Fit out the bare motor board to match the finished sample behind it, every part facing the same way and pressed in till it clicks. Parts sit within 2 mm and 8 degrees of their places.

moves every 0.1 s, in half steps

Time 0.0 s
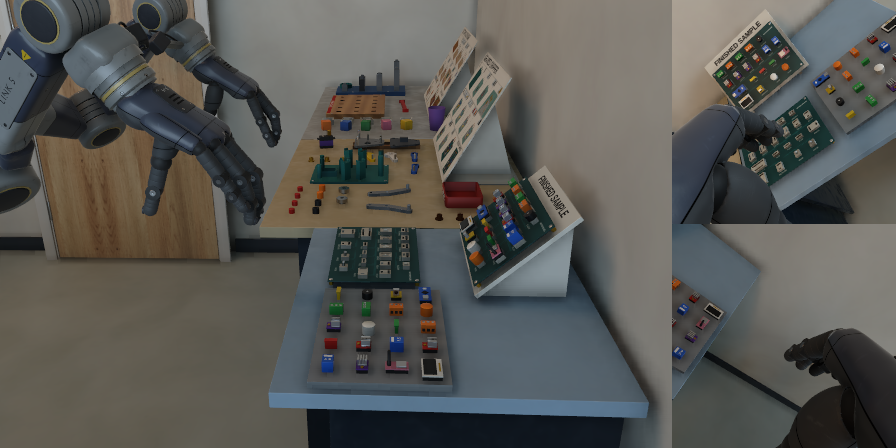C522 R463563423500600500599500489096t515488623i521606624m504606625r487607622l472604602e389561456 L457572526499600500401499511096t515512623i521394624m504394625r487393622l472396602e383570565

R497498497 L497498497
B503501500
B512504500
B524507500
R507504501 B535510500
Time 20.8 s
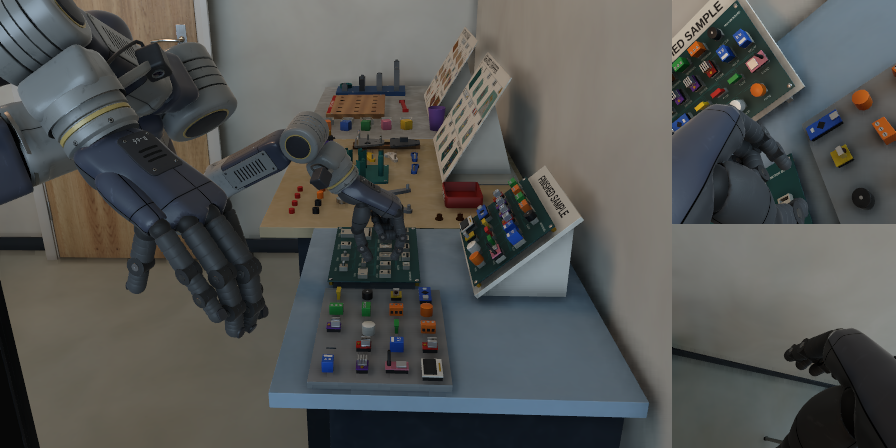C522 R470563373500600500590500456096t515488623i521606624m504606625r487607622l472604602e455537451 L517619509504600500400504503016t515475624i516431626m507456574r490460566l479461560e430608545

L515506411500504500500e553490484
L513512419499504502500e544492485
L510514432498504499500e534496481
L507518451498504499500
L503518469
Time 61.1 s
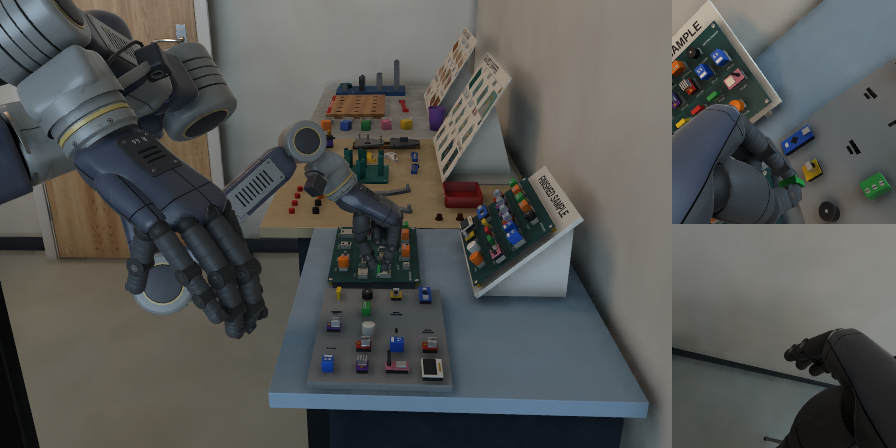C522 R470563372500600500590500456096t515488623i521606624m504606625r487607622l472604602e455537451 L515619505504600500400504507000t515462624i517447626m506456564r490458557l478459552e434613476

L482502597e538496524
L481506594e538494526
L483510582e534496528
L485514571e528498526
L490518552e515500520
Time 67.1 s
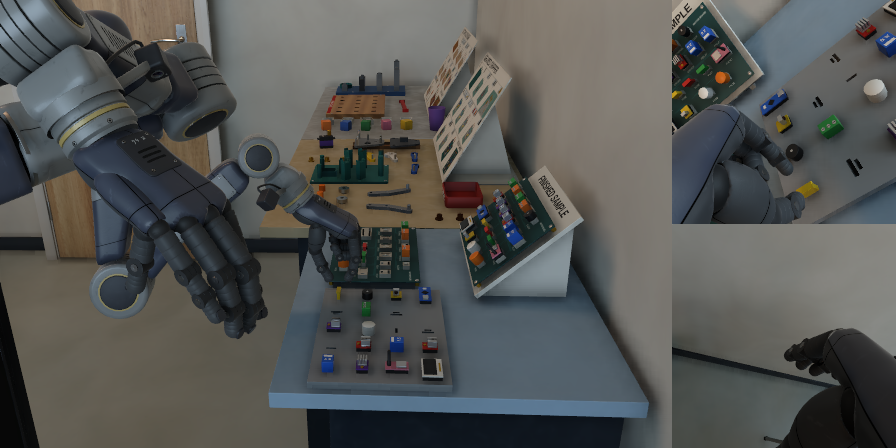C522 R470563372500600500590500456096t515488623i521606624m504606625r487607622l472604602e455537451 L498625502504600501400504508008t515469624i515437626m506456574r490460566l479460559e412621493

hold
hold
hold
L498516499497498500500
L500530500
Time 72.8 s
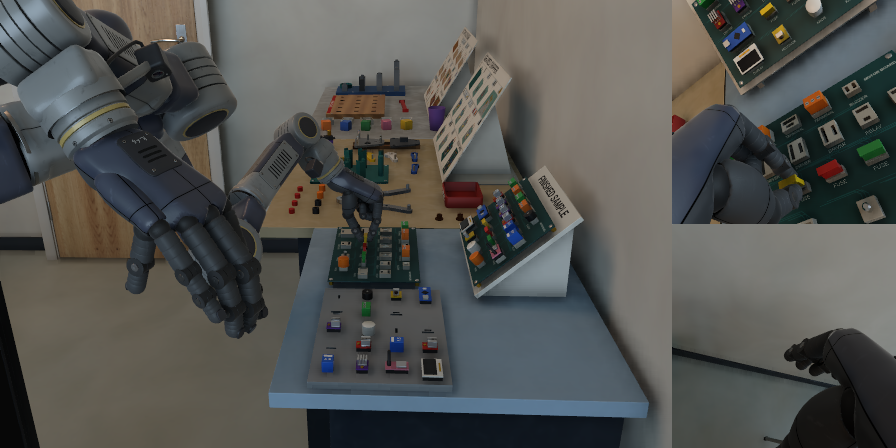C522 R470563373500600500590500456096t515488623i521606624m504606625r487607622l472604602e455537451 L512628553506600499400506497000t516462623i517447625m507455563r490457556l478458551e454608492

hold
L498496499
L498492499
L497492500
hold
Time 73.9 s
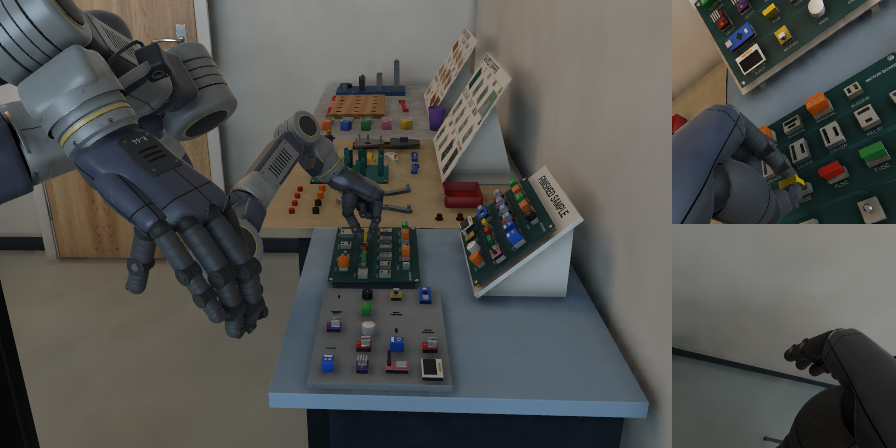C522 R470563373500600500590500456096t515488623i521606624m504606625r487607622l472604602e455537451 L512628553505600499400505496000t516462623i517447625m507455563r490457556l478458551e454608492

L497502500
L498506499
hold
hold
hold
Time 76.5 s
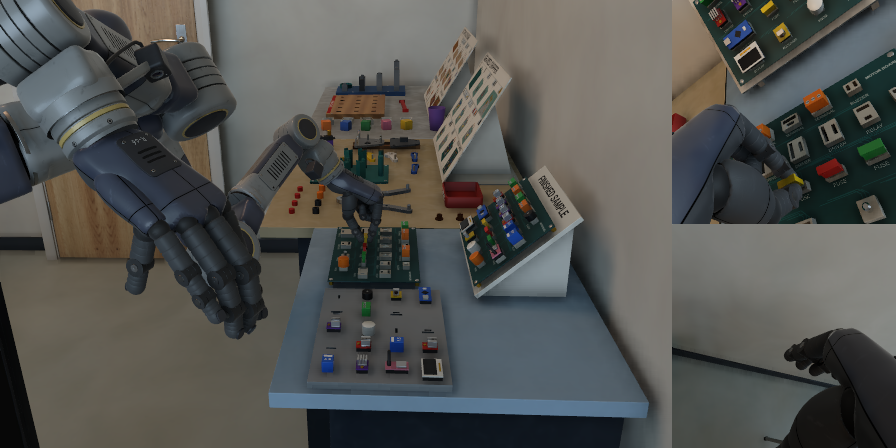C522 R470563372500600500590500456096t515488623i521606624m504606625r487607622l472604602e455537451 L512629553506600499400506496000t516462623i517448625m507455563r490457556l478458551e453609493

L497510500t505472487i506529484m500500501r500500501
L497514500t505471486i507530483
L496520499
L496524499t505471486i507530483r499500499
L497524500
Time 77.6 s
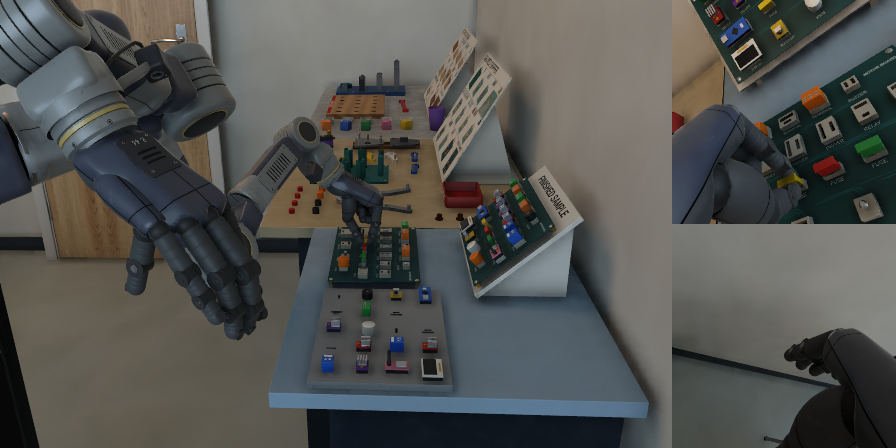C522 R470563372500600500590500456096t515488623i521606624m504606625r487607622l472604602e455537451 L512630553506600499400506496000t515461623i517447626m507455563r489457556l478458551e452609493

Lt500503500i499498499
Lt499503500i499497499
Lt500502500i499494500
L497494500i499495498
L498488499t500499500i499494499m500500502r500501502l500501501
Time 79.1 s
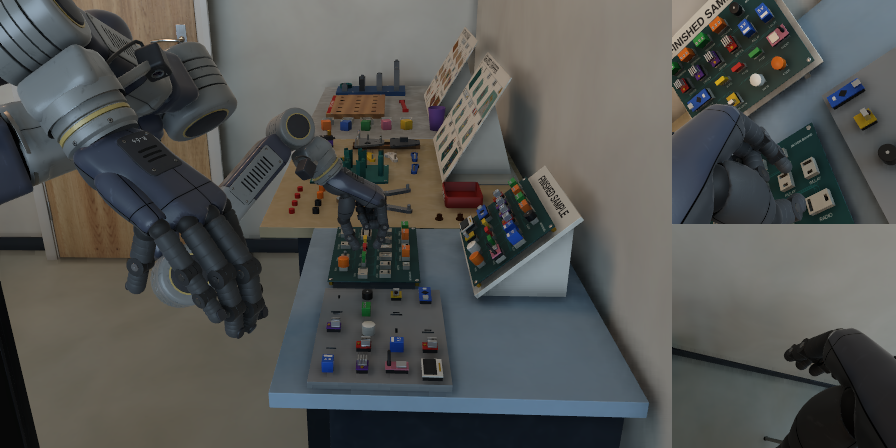C522 R470563372500600500590500456096t515488623i521606624m504606625r487607622l472604602e455537451 L510619519505600500400505502010t515471624i515435626m506457574r490460565l478460558e438613479

L495502397499506502500l501500501e440514484
L495506397500506500500e444512489
L495510407500504500500e450510494
L496514421500504500500
L498518441500504500500
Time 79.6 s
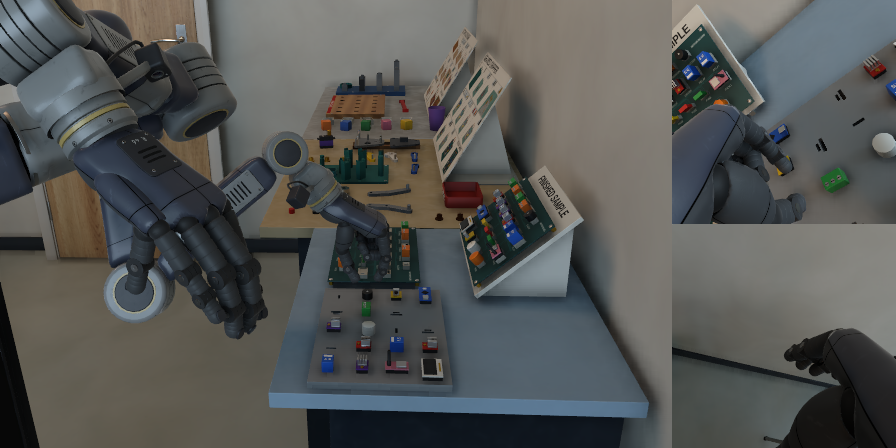C522 R470563372500600500590500456096t515488623i521606624m504606625r487607622l472604602e455537451 L509621493505600500400505506010t515471624i515435626m506457574r490460566l479460559e423616477

L498522462
L497514482
hold
hold
L499514502499500502500
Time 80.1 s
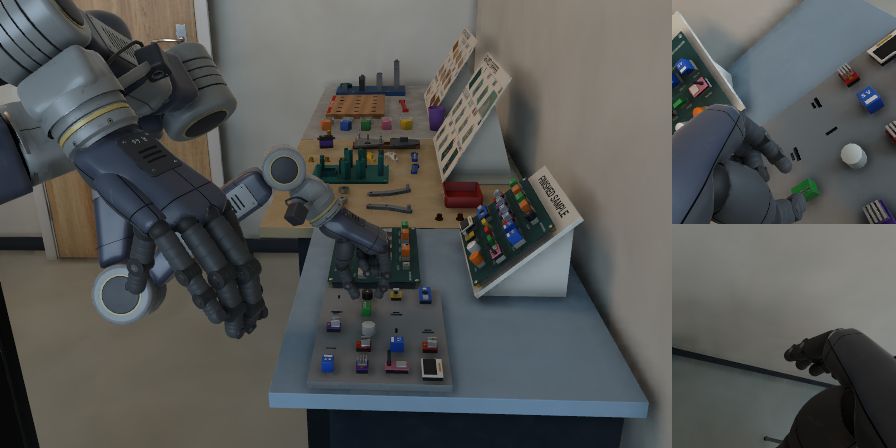C522 R470563372500600500590500456096t515488623i521606624m504606625r487607622l472604602e455537451 L509625488505600500400505507010t515471624i515435626m506457574r490460566l479460559e419617479

L497528503
L497526503
L499518502t500496500i500505500
L497510500t500495500
L498504499t500495500i500506500
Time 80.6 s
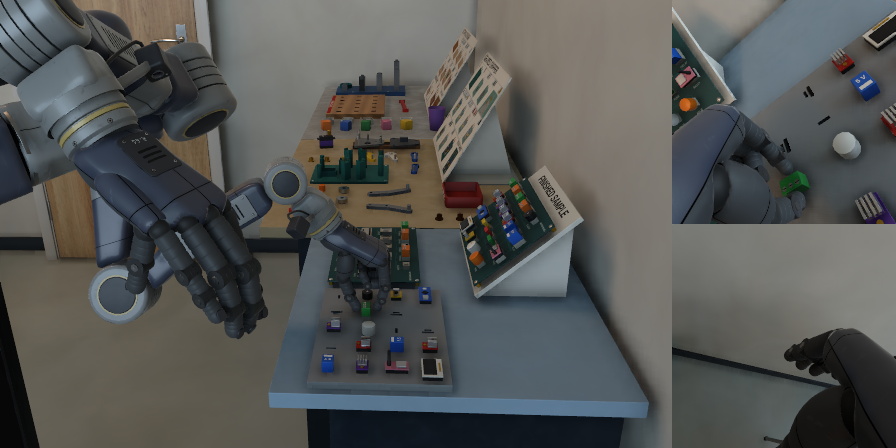C522 R470563372500600500590500456096t515488623i521606624m504606625r487607622l472604602e455537451 L509630488504600499400504507006t515468624i515438626m506457574r490460566l479460559e416619483

Lt500495500i501506500
Lt500501500i501506500
Lt500497499i500503499
Lt501492497i501507497m500500499r500500499l500500499
L497494500t502486496i502511496m501500497r500500497l500500497
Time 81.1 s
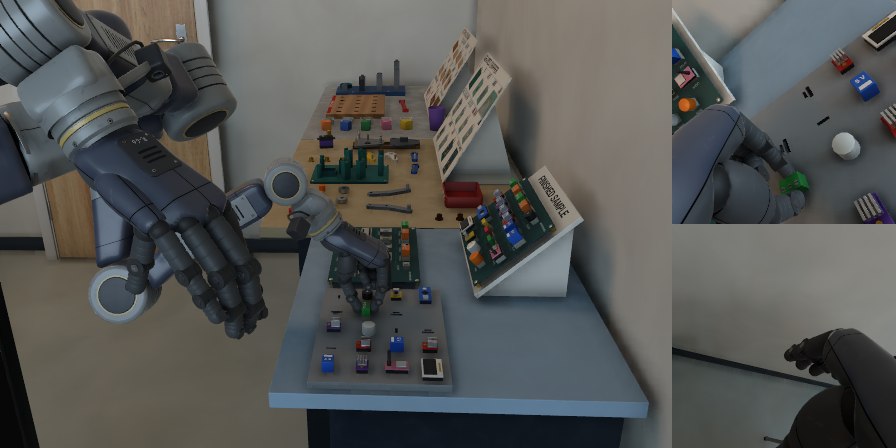C522 R470563372500600500590500456096t515488623i521606624m504606625r487607622l472604602e455537451 L509631488504600499400504507003t515467624i516442626m506456574r490460566l479460559e416619483

L497486500t501486495i502512495
L497476500t501486496m500500497r500500497
L500470503i502513495m500500497r500500497l501499498
L508466522m500500497l501499498
L514466546t502487496m500500497r500500497l501499498e554478464
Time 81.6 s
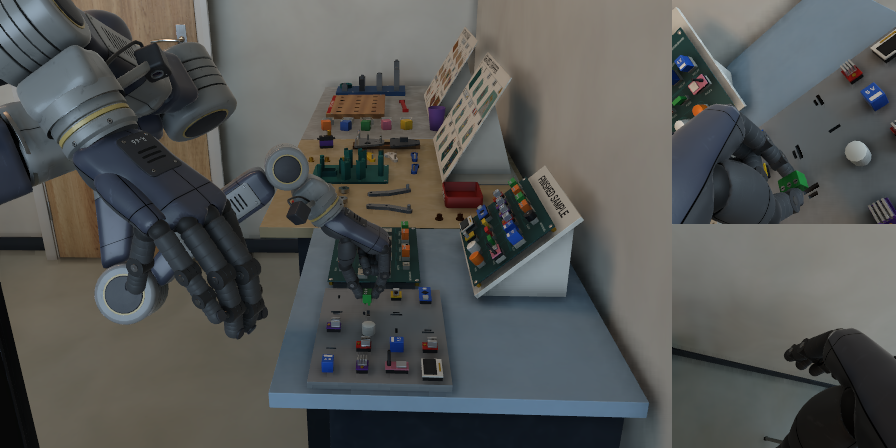C522 R470563372500600500590500456096t515488623i521606624m504606625r487607622l472604602e455537451 L510624490504600499400504507002t515466624i516442625m507456569r490460561l479460555e421617478

L522472570m500500497r500499497l500500498e570474473
L529480587e583474488
L532488595m500500497r500499497l500500498e586472504
L533492598e584472518
L533496598m500500497r500499498l500499498e581472528
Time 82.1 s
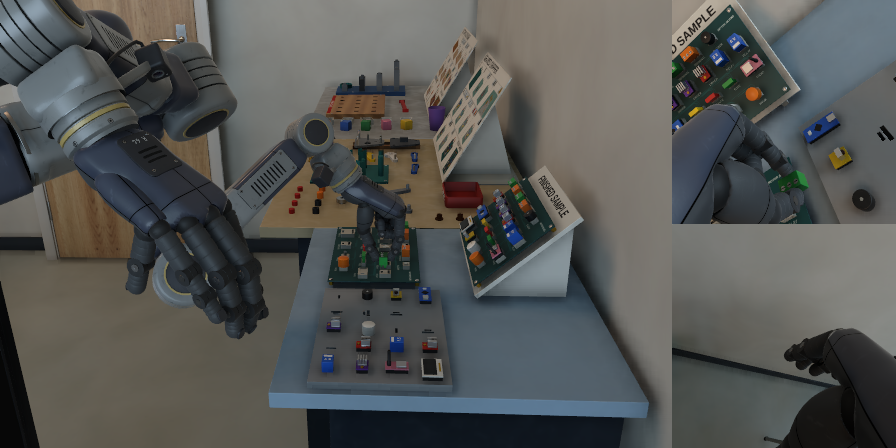C522 R470563372500600500590500456096t515488623i521606624m504606625r487607622l472604602e455537451 L519619514503600499400503507002t515466624i516442625m507456565r490459557l479459552e443609476

L533498598e576470537
L533502598501502498500e568470547
L531506594e561472551
L529510584
L525514573
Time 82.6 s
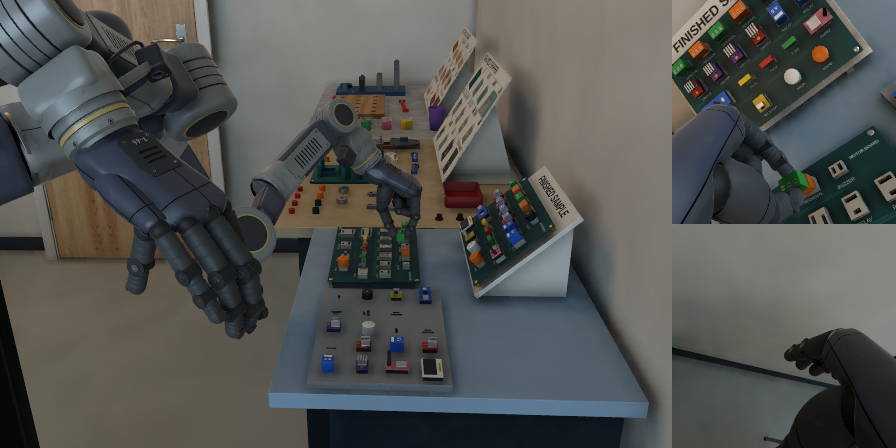C522 R470563373500600500590500456096t515488623i521606624m504606625r487607622l472604602e455537451 L528621540503600499400504509002t515466624i516442625m507456563r490458556l478458551e462601489

L518518554
L510518535
L504512517
hold
hold
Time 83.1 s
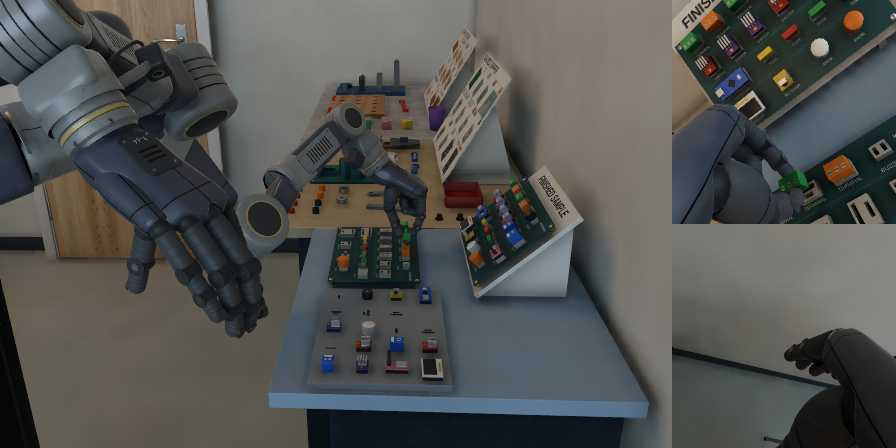C522 R470563373500600500590500456096t515488623i521606624m504606625r487607622l472604602e455537451 L531625549504600499400504508002t515466624i516442625m507456563r490458556l478458551e465600495

hold
hold
L494502498503496497500
L491508498504492495500
L494510498
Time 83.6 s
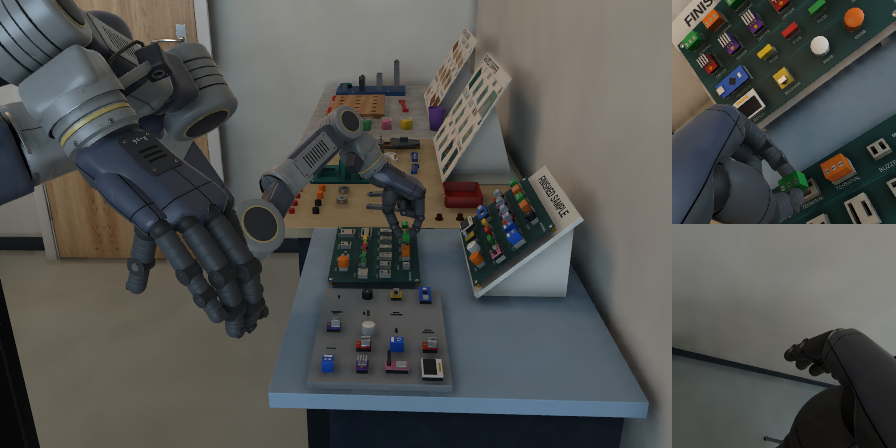C522 R470563373500600500590500456096t515488623i521606624m504606625r487607622l472604602e455537451 L531626549506600501400506505002t515466624i516442625m507456563r490458556l478458551e462602494

L497508497
L498508499
L497506500
hold
L498502499
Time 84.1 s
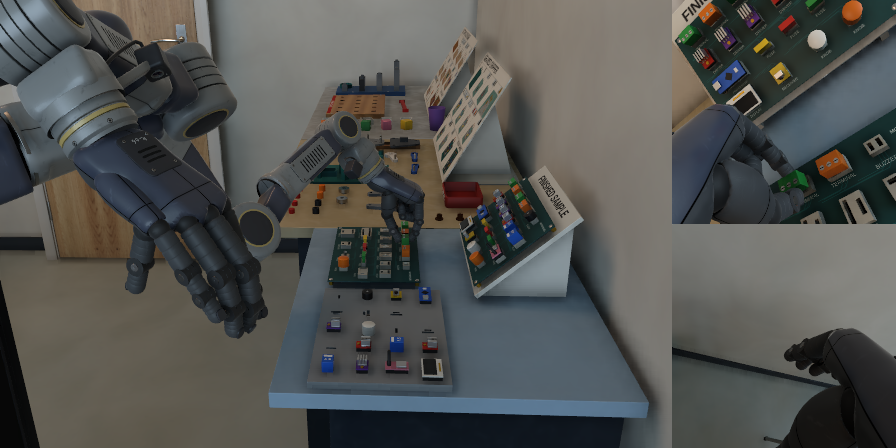C522 R470563372500600500590500456096t515488623i521606624m504606625r487607622l472604602e455537451 L530628549506600501400506505002t515466624i516442625m507456563r490458556l478458551e461602493

hold
hold
L498496499
L498492499
L497492500
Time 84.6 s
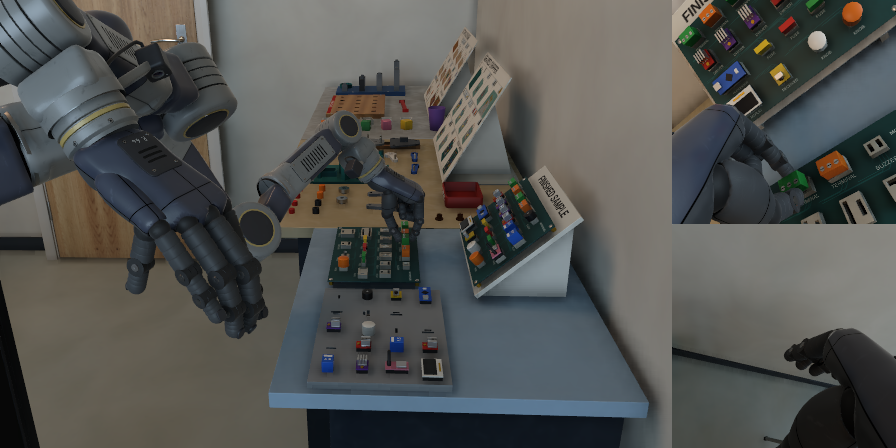C522 R470563373500600500590500456096t515488623i521606624m504606625r487607622l472604602e455537451 L530627549506600501400506505002t515466624i516442625m507456563r490458556l478458551e462602493

L497494500
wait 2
L498498499
hold
L500500500
L498502499
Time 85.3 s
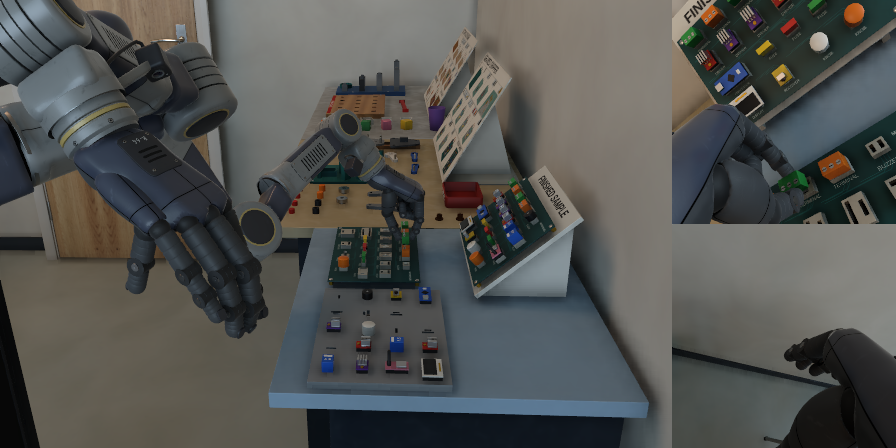C522 R470563373500600500590500456096t515488623i521606624m504606625r487607622l472604602e455537451 L531627549506600501400506505002t515466624i516442625m507456563r490458556l478458551e462602494

L498504499
L498506499
hold
L498502499
hold
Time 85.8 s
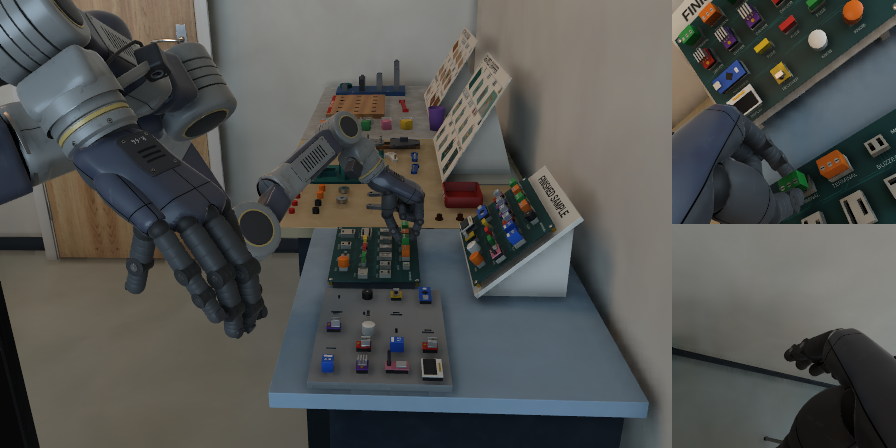C522 R470563372500600500590500456096t515488623i521606624m504606625r487607622l472604602e455537451 L531628549506600501400506505002t515466624i516442625m507456563r490458556l478458551e462602494

hold
L498506499t503481493i503517493m500499500r500499500
L498512499t503480493i503518493
Li503519493
hold
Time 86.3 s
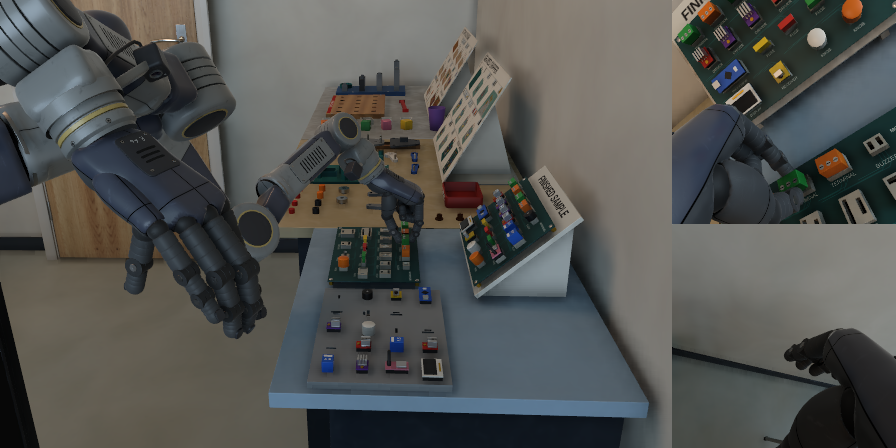C522 R470563372500600500590500456096t515488623i521606624m504606625r487607622l472604602e455537451 L530628549506600501400506505001t515465624i516442625m507455563r490457556l478458551e461603494

L498510499
hold
Lt504477491i505523490
Lt505468485i506531484
L498512499t505467484i507532483
L498520499t505467484
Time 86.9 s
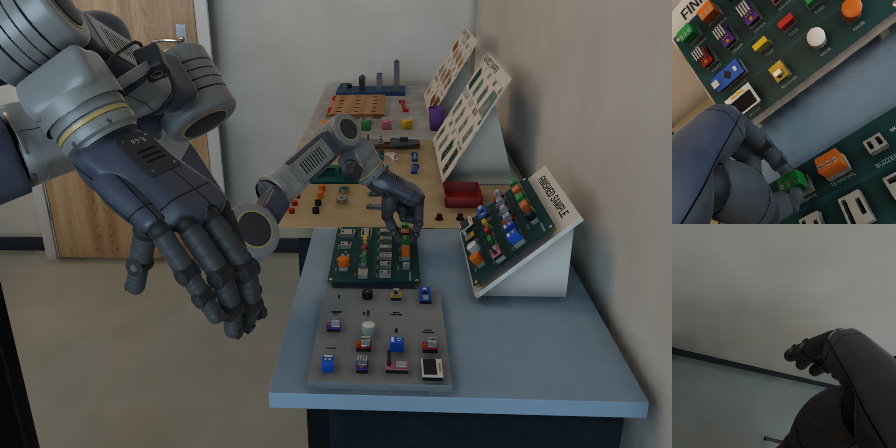C522 R470563372500600500590500456096t515488623i521606624m504606625r487607622l472604602e455537451 L531629549507600501400506505001t515464624i516442625m507455563r490457556l478458551e461603494

L497524497i507533482
L498524499e497502495
L498518499499500502500
hold
hold
L498508499t502483494i503518493
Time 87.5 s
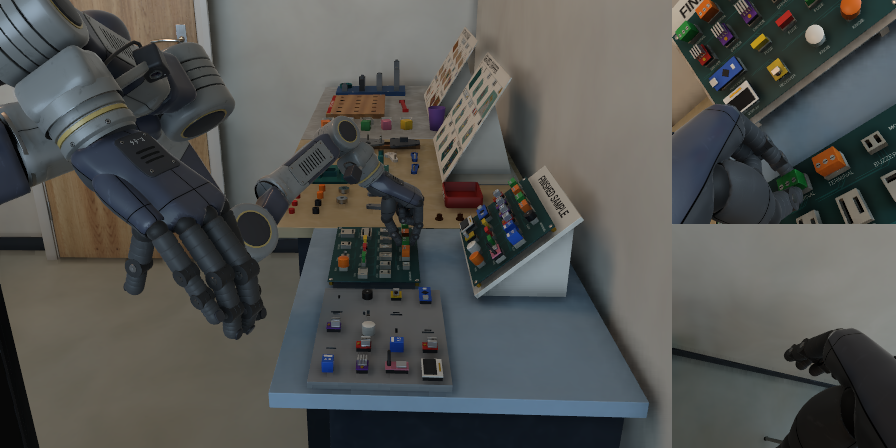C522 R470563372500600500590500456096t515488623i521606624m504606625r487607622l472604602e455537451 L530630549507600501400507504000t515464624i516442625m507455563r490457556l478458551e461603493

L498498499t500499500i500500501
L500496500t500501500i500499500
Lt500502500i500498500
Lt500502499i499496499
Lt500503499i499495499m500500502r500501502l500501501
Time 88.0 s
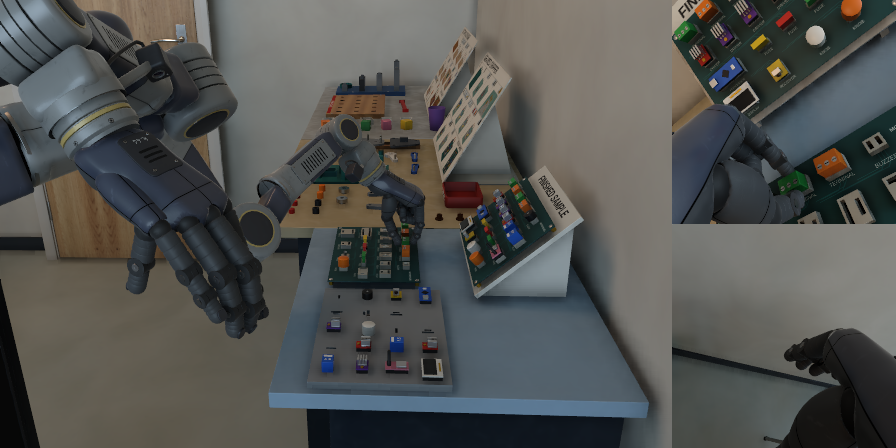C522 R470563373500600500590500456096t515488623i521606624m504606625r487607622l472604602e455537451 L531629549506600501400506505006t515468624i516439626m507455563r490457556l478458551e461602493

L497494500t500503500m500499504r500501504l501503503
L498488499i500498500m500500505l501502505
L498478499m500503505r500501506l500501503
L497470495t501504500i500497500m500503505l500500502
L493468474i500497500m499500505r500501505l500499503
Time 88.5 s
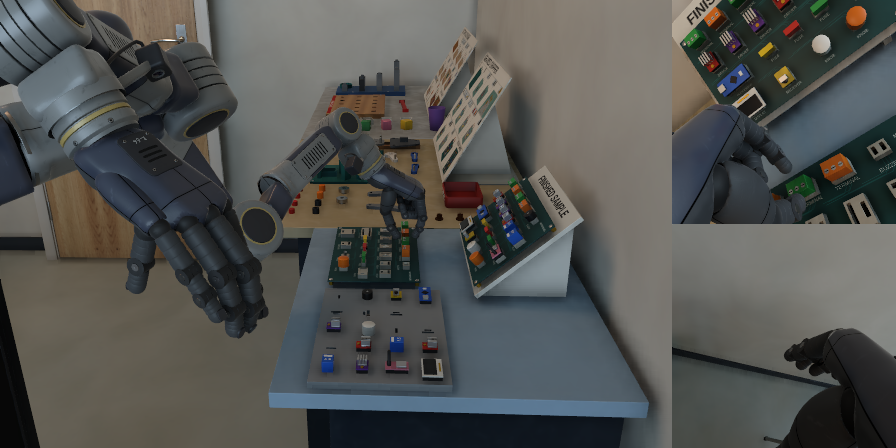C522 R470563373500600500590500456096t515488623i521606624m504606625r487607622l472604602e455537451 L531626549506600501400506505010t514471624i515435625m507457569r490459562l478461555e463601493

L491470445r500500502
L487476422m500500502r500500502l500500503e473508454
L486482405499502502500m500500501e464512446
L485488399m500500501e454516449
L484492398e448518453
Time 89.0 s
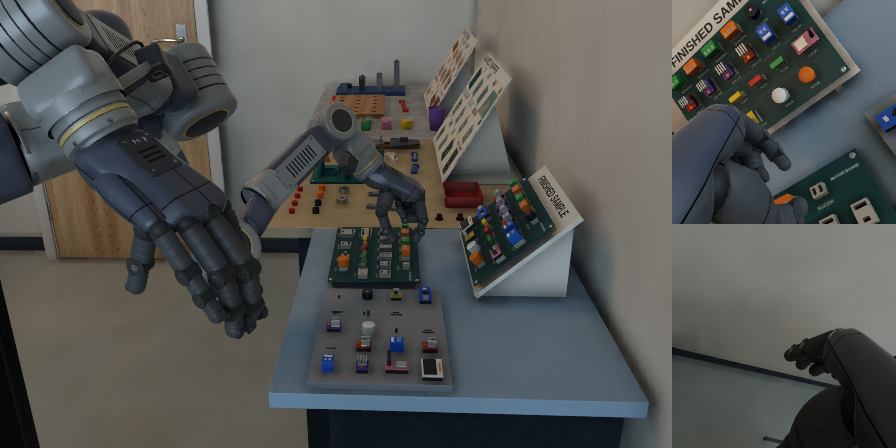C522 R470563372500600500590500456096t515488623i521606624m504606625r487607622l472604602e455537451 L528619527506600501400506505015t515475624i515432625m506457574r490459566l478461559e454604481

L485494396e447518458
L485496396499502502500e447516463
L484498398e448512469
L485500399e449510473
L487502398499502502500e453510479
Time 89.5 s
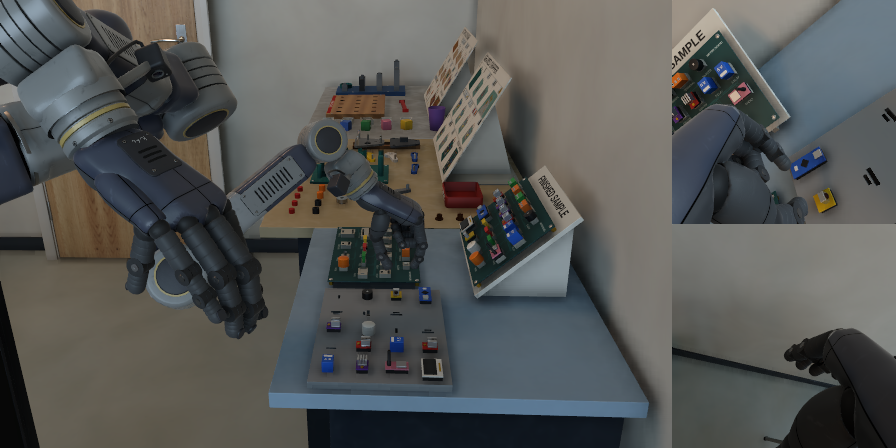C522 R470563372500600500590500456096t515488623i521606624m504606625r487607622l472604602e455537451 L524619498505600501400505506015t515475624i515432625m506457574r490459566l478461559e438609471

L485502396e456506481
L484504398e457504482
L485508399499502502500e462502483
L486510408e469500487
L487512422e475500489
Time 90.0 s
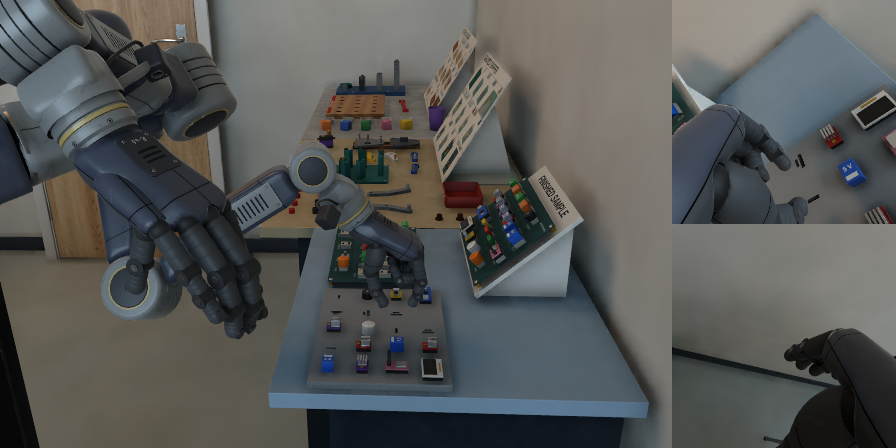C522 R470563372500600500590500456096t515488623i521606624m504606625r487607622l472604602e455537451 L520621470504600500400504507015t515475624i515432625m506457574r490459566l478461559e427610467

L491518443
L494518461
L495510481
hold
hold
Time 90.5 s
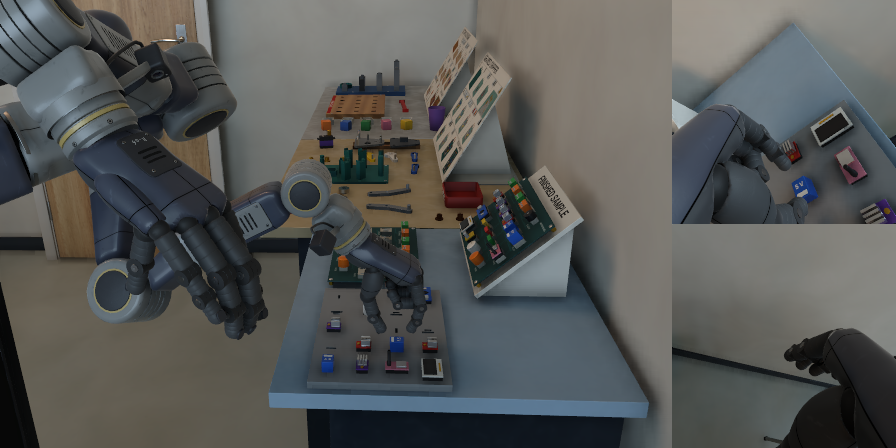C522 R470563372500600500590500456096t515488623i521606624m504606625r487607622l472604602e455537451 L519624461504600500400504507015t515475624i515432625m506457574r490459566l478461559e423611467

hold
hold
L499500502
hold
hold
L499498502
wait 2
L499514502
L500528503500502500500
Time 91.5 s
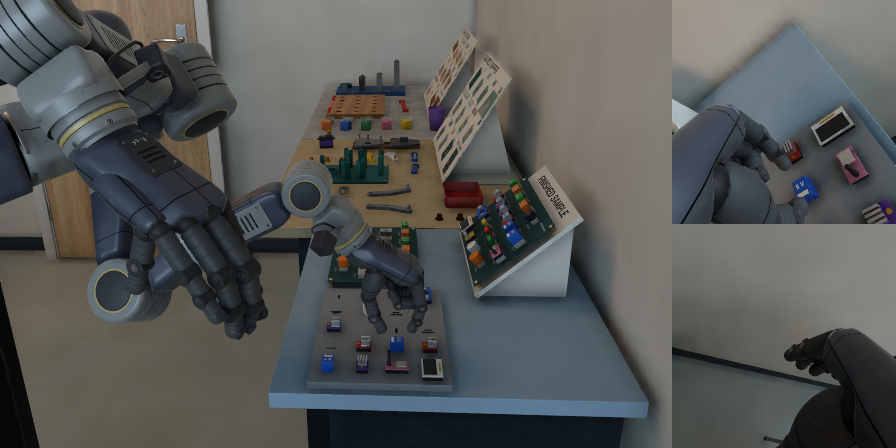C522 R470563372500600500590500456096t515488623i521606624m504606625r487607622l472604602e455537451 L519625461504600500400504507015t515475624i515432625m506457574r490459566l478461559e423611467

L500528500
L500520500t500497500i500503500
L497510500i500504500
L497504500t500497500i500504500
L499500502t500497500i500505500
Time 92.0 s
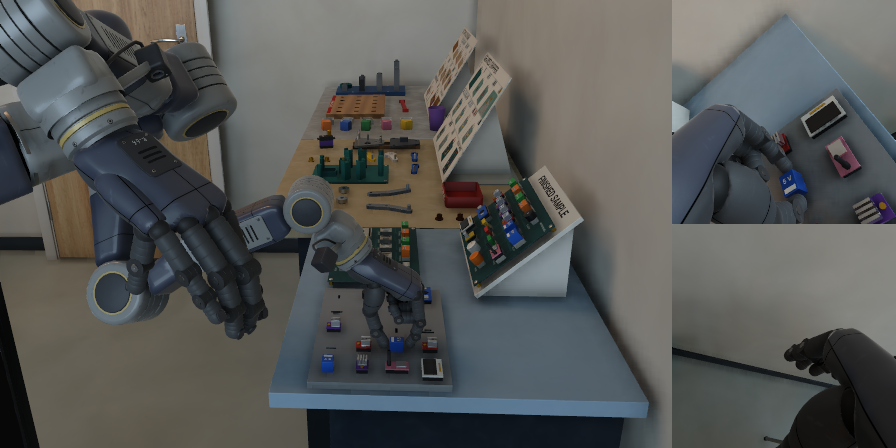C522 R470563372500600500590500456096t515488623i521606624m504606625r487607622l472604602e455537451 L519630461504600500400504508011t516472624i515435625m506457574r490459566l478461559e421613470

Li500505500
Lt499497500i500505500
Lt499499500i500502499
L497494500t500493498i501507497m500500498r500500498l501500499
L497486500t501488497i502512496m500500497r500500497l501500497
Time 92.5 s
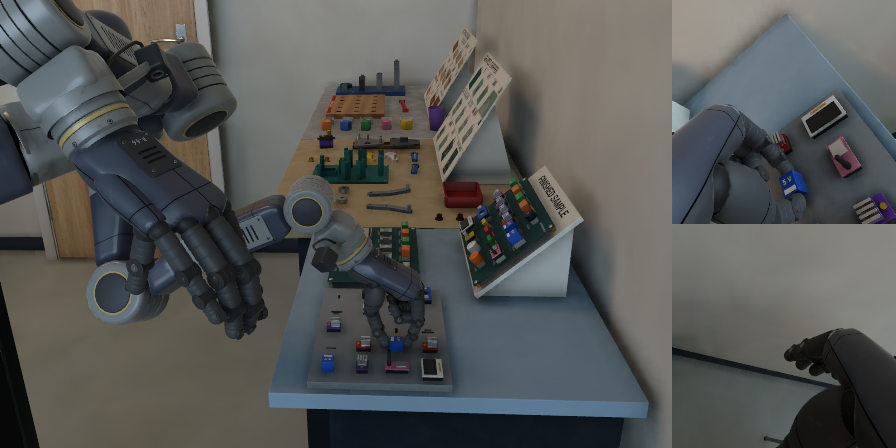C522 R470563372500600500590500456096t515488623i521606624m504606625r487607622l472604602e455537451 L519630462504600500400504508008t515471624i515439625m506456574r490459566l478461559e422613470

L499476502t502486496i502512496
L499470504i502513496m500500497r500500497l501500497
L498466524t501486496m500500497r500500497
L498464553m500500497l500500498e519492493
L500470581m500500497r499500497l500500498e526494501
